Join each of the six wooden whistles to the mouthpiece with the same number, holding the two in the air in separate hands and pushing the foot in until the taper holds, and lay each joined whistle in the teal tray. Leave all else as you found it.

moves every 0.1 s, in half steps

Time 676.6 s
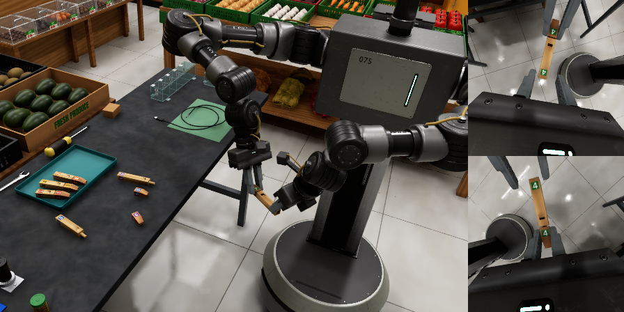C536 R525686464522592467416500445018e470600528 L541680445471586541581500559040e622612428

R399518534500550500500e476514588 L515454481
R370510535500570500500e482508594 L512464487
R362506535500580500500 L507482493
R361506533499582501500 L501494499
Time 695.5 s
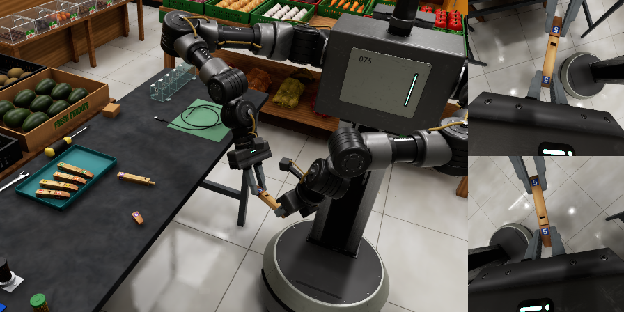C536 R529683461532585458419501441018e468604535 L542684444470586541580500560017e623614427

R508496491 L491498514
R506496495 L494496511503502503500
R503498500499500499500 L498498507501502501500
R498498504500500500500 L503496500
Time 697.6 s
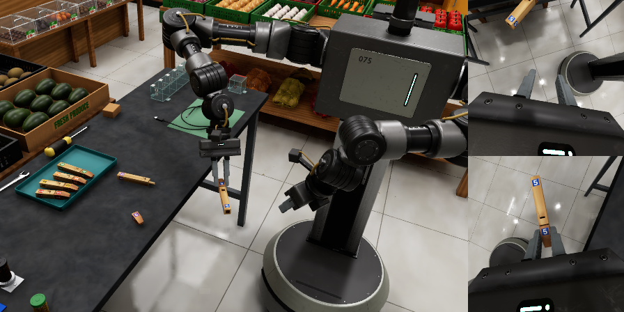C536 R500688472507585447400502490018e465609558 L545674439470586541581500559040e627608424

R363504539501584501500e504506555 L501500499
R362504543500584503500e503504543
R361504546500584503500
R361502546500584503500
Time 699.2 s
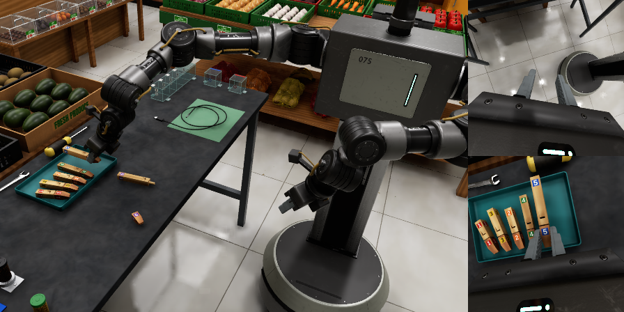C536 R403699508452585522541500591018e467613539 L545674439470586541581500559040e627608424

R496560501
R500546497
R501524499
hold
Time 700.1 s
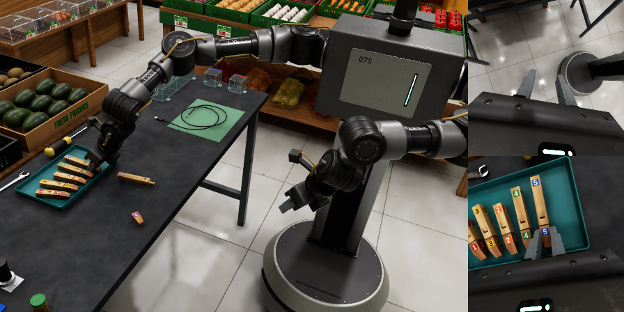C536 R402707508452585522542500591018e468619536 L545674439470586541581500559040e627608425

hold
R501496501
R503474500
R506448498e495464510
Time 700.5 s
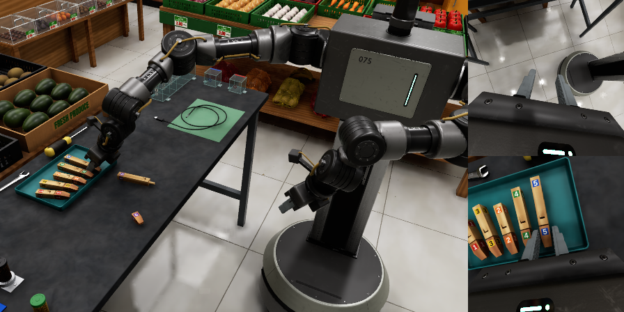C536 R402706508452585522541500591025e467618536 L545674439470586541581500559040e627608425

R536436489500496500500
R573442480500492500500
R604466469500488497500
R618492464500488497500
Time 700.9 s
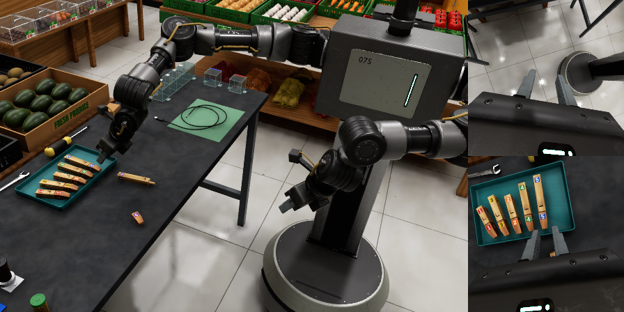C536 R415694504451585519537500593025e466610542 L545674439470586541581500559040e627608425

R626506461500486497500e503478489
R624510462500486497500e506474471
R608506468500488497500e508474464
R585504478500492497500e508484466
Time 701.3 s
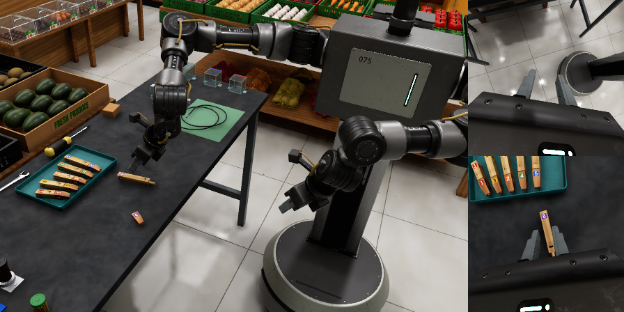C536 R437695498450585514528501596025e467606538 L545674439470586541581500559040e627608425

R549504489
R520504495501498499500
hold
hold
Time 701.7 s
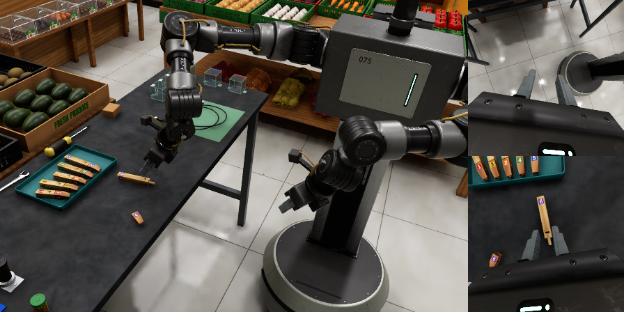C536 R445696496450586513525500597025e468605535 L545674439470586541581500559040e627608425

hold
R493522501500500500503
R484546503
R478558506
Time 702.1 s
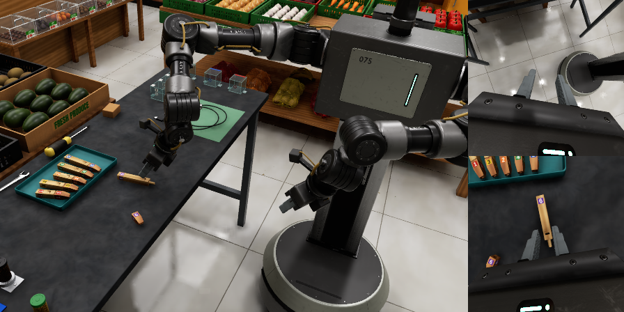C536 R444699496450586513525500597025e468607535 L545674439470586541581500559040e627608425

R480554505
R487534504
hold
hold
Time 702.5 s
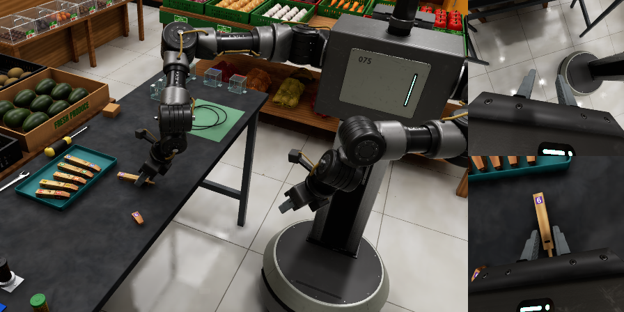C536 R441708496450586513525500597028e468612534 L545674439470586541581500559040e627608424

hold
hold
hold
hold
R501500501500500500472
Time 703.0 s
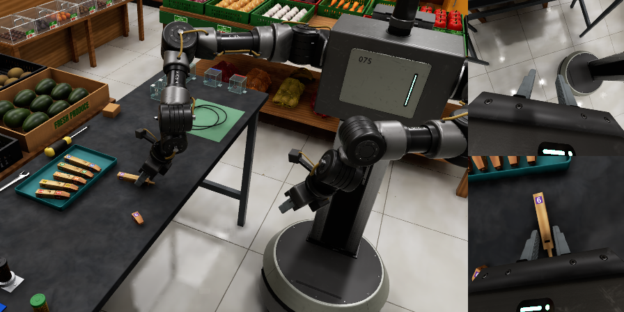C536 R441708496450586513525500597028e468612534 L545674439470586541581500559040e627608425

hold
hold
hold
hold
hold
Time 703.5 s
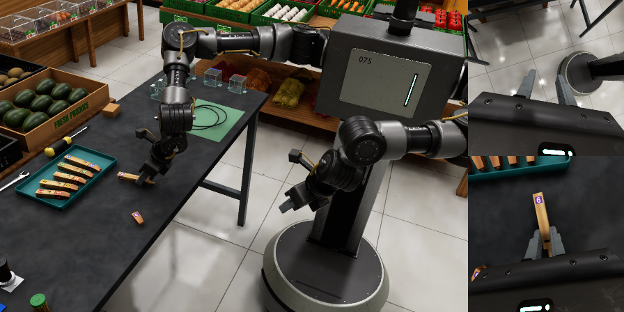C536 R441708497450586513525500597017e468612534 L545674439470586541581500559040e627608425

R500494500
R500472500 L497500503500498500500
R504446496500496500500 L495500507500496500500
R522430486500474500500e497460530 L494500511501492501500
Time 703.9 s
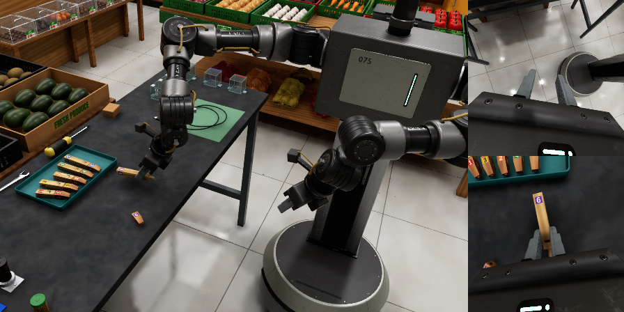C536 R442701496450586511522500597017e467609536 L544674440469586541580500560040e627608425

R542430476500448500500e496458544 L492500512501490501500
R560452465500424500500 L489502515501488501500
R569476457500412500500 L486504518500486500500
R573490456500406500500 L482504522501484501500
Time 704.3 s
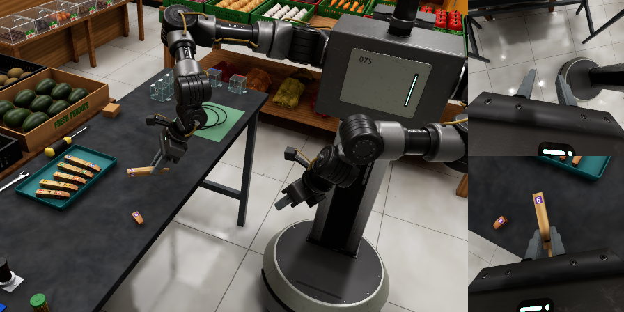C536 R454692489451586485469500595017e466604547 L542675443465585538574500567040e627611424

R578492455499404499500 L477504523501482501500
R582490457499404499500 L479504524501480501500
R585490457499404499500 L479504527501478501500e497526503
R585490457497404500500 L479504527501478501500e497528505
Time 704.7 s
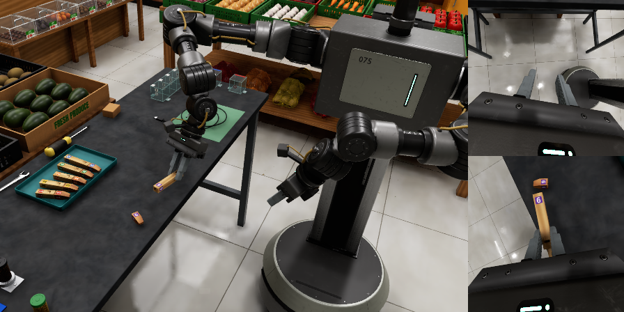C536 R471690480472586458417500555017e466608560 L537676448459585534563500577040e627615424

R586490458497404500500 L477506526501480501500
R587490460499404499500 L479508524501482501500
R588490464499404499500 L479510521501484501500
R587490465499404499500 L482512519501488501500
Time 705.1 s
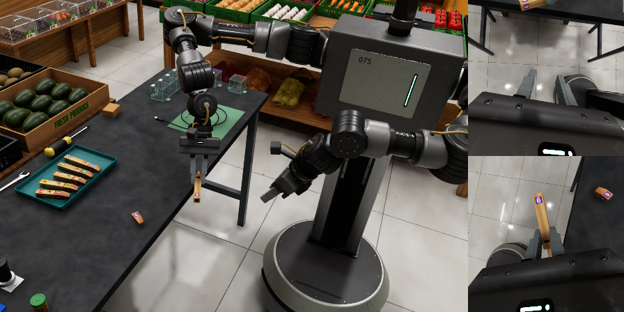C536 R487688474500586449400500499017e466610564 L533677453455584530554500584040e625619425

R587490468500404500500 L484514515499492501500
R585490470501402499500 L487516512499494501500
R584490471501404499500e501476416 L488516511500496500500
R585488470500414497500e505472407 L490516506
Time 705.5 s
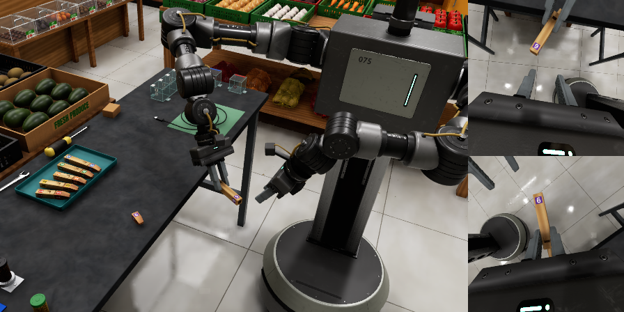C536 R504686468532586460423500436017e466607552 L530680455453584527550500587040e623621427

R587484468499426499500 L493514504
R577482469500454500500 L496512504
R560480471500480500500 L496508504
R534488484
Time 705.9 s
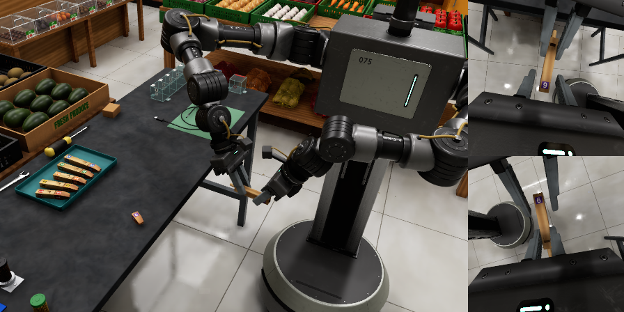C536 R520683461545586475450500413017e468603536 L528683456453584527550500587040e621623429

hold
R500498500
L500500500
hold
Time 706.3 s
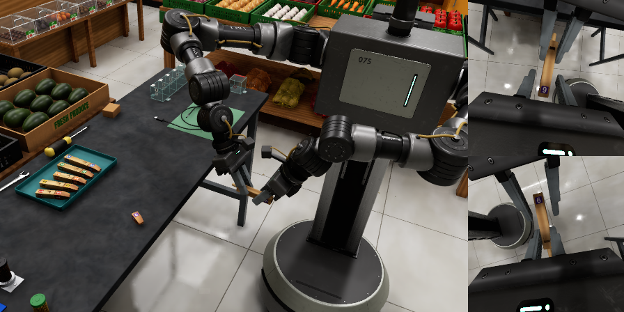C536 R521682461545586474450500413017e469603534 L528683456453584527550500587040e621623429

R501500499 L501500499500500500460
hold
hold
hold
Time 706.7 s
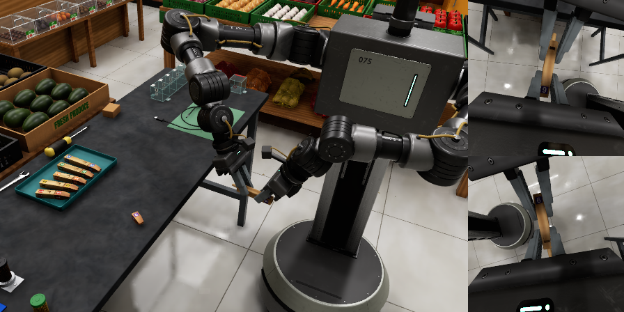C536 R521682461545586474450500413017e469603534 L528683456453584527550500587017e621623429

hold
hold
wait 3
R500500500500500500511
hold
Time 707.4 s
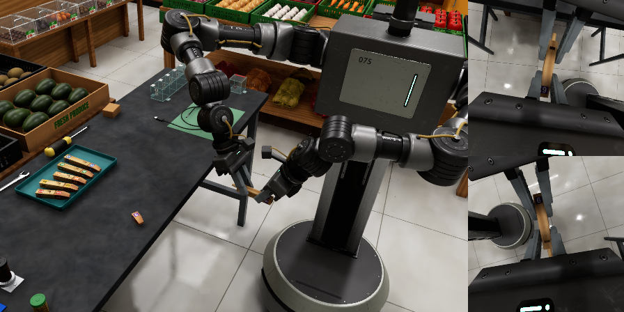C536 R521682461545586474450500413026e469603534 L528683456453584527550500587017e621623429

hold
hold
R497498503
R476494516
R452488527500504500500
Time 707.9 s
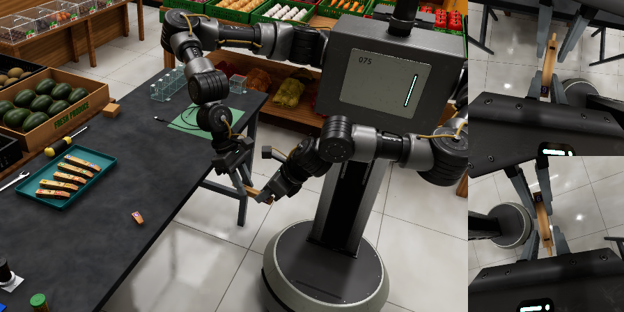C536 R519682462545586474450500413028e468603536 L528683456453584527550500587017e621623429

R428488527501524499500
R414494518501550499500
R418504501503574497500e492512566
R430512487503590497500e498510542
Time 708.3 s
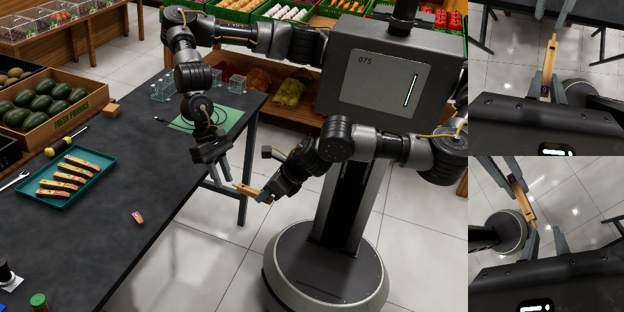C536 R503681465536585463426502433028e466604550 L528683456453584527550500587017e621623429

R439514479504596496500
R442514480503598497500
R439514482503598497500
R437514484503598497500
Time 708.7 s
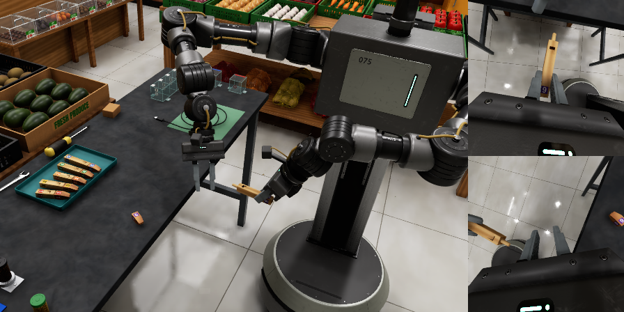C536 R492684462511586451401505486028e466606552 L528683456453584527550500587017e621623429

R437514484503598497500e505488445
R439516485503598497500e508486428
R438516488500598497500e513484416
R438516491500598497500e520486408
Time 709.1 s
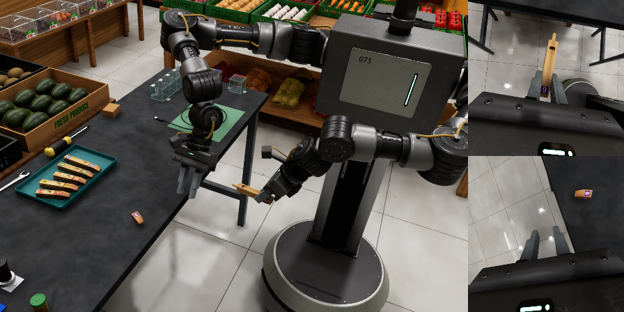C536 R479687459480587455415508552028e467604539 L528683456453584527550500587017e621623429

R438514491500598497500e526488399
R441514491500600497500e531494397
R445514493499598499500e536502399
R448516496499598499500e543496400
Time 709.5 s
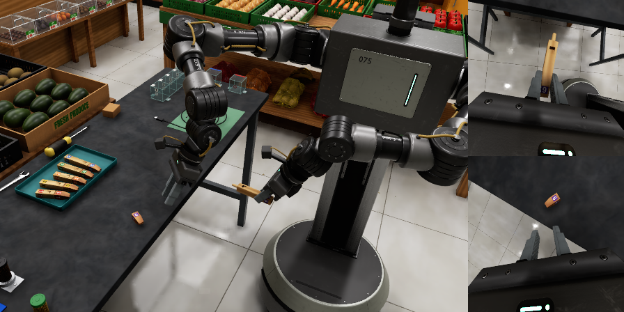C536 R465690457457588480477510597028e473603520 L528683456453584527550500587017e621623429

R449516497497598497500e547500402
R451514496497598497500e554498404
R452514494497600497500e558516406
R454514493497596497500e564530406
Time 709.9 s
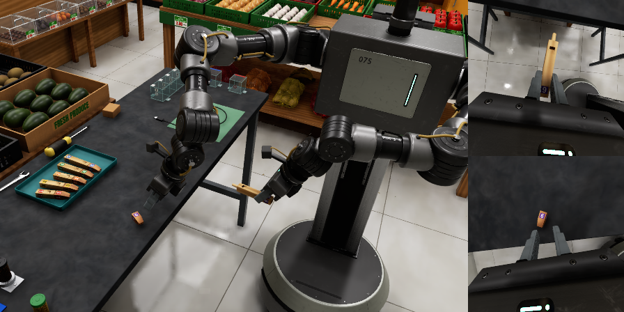C536 R456693456455589506536512593028e483604501 L528683456453584527550500587017e621623429

R462514496499580499500e563538417
R472508496499558499500
R486502496500534500500
hold
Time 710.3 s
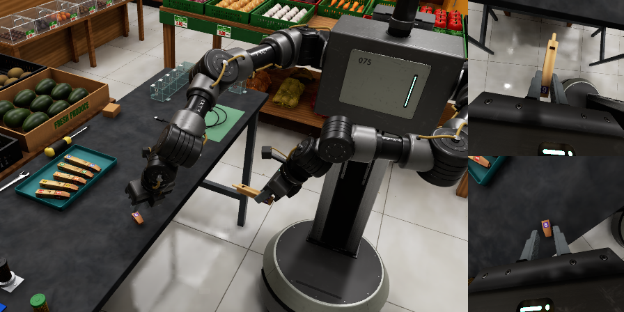C536 R448696455466590527578512561028e495612487 L528683456453584527550500587017e621623429

hold
R499498501
hold
R499500499
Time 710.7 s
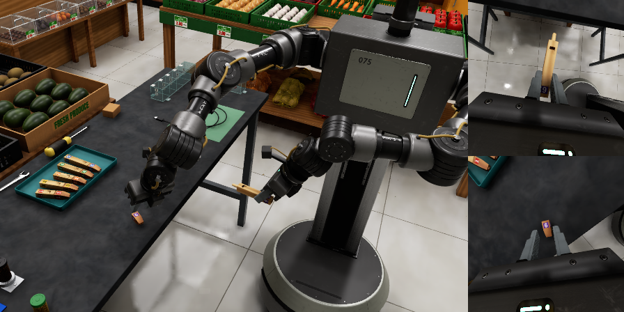C536 R448696455465590528579512560028e495612487 L528683456453584527550500587017e621623429

R499504499
R494522505
R488542511
R484556512
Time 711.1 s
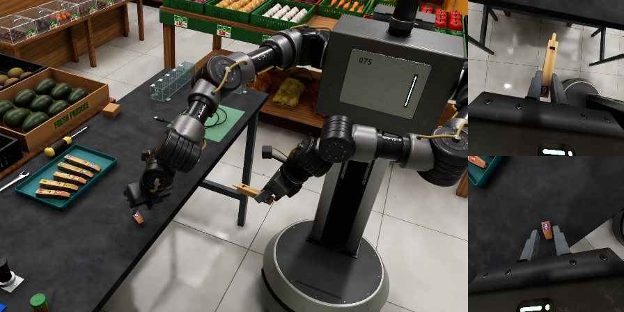C536 R447700456465590528579512560028e495616487 L528683456453584527550500587017e621623429

R485554508
R493534507
R499512501
hold
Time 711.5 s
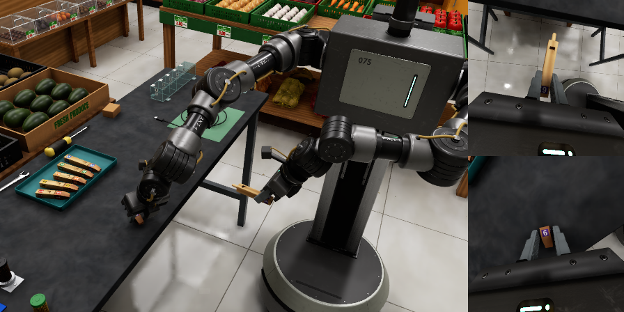C536 R445707457465590528579512561028e496622486 L528683456453584527550500587017e621623429

hold
hold
R500500500499500501472
hold
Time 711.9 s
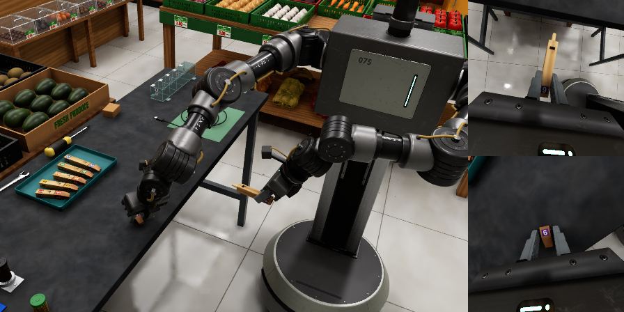C536 R445707457465590527579512561028e496621487 L528683456453584527550500587017e621623429

hold
hold
hold
hold
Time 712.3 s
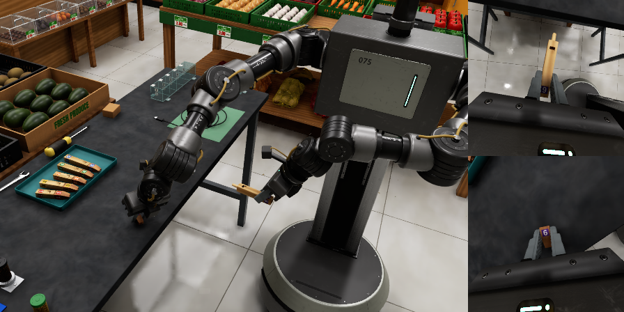C536 R445707457465590527579513560018e495621487 L528683456453584527550500587017e621623429

R500484500
R500456500
R505436503501486499500
R519434507501462499500
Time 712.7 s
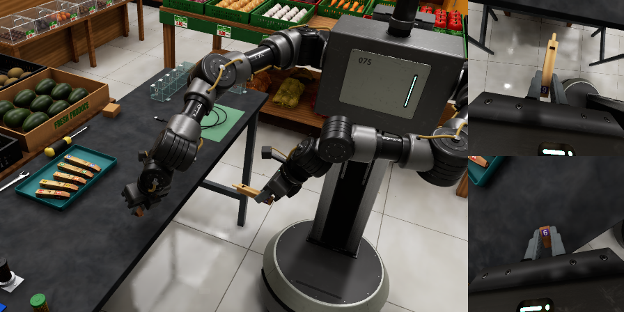C536 R446698457463590525574512566018e493615489 L528683456453584527550500587017e621623429

R529442509501442499500
R536460508503422500500
R544480507504408499500
R549490507504402499500e449472591
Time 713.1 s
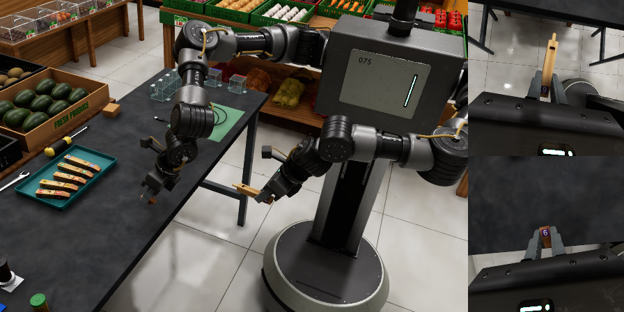C536 R453691458455589503527510596018e481600506 L528683456453584527550500587017e621623429

R549490507504402499500
R552490507504400499500e456496598
R553490509504400499500e459510604
R556490509503400500500e464514604
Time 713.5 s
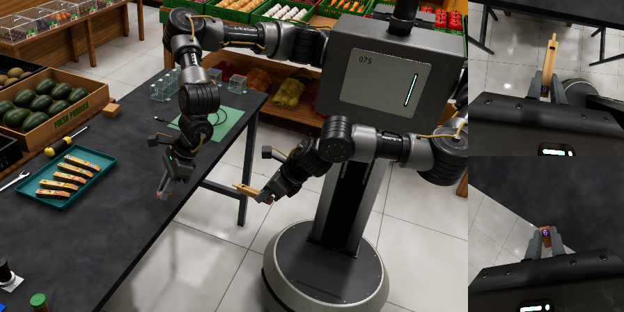C536 R463689460461590479466507594018e472599525 L528683456453584527550500587017e621623429

R557490510501400501500e473510596
R560490511501400501500 L501500499
R560488513501400501500
R561488515501400501500
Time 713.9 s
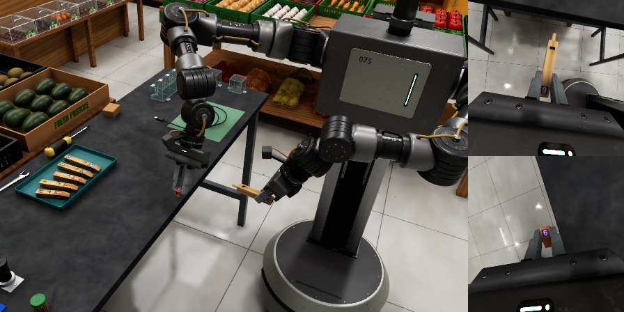C536 R476687463485590458410505542018e467601543 L528683456453584527550500587017e621623429

R561490515501400501500
R560490516501398501500e498502540
R558490518501398501500e499496525
R558490520500398503500e501492507
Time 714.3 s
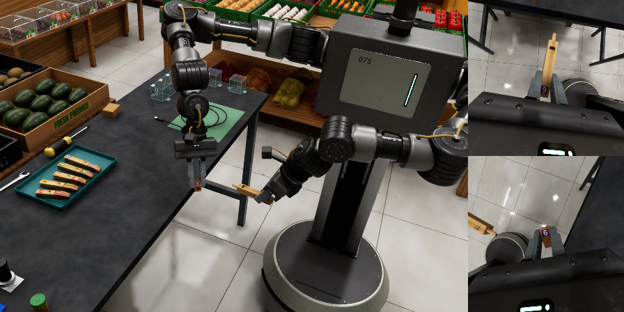C536 R488685466514590458404502473018e466602552 L528683456453584527550500587017e621623429

R558490520500400503500
R558490523500400503500e501498475
R561490521501406501500
R562494504501434501500
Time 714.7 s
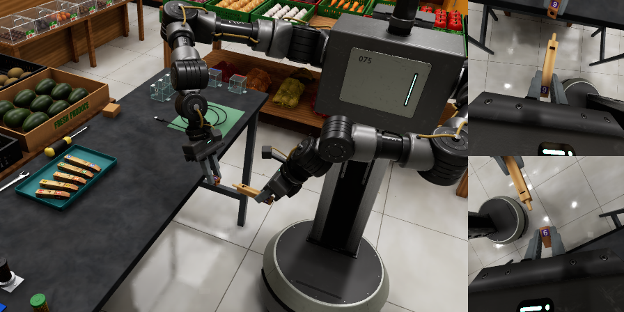C536 R500682471535590474441500419018e466601549 L528683456453584527550500587017e621623429

R559496488501462501500 L503500500
R538498488500484500500
hold
R501500501
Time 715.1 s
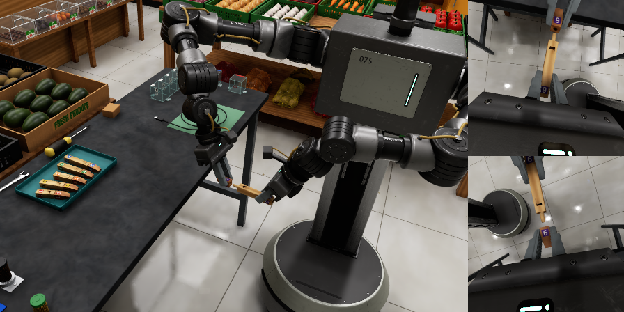C536 R506682469537590479450500413018e467600542 L529683456453584527550500587017e622623429

hold
hold
hold
R501498499
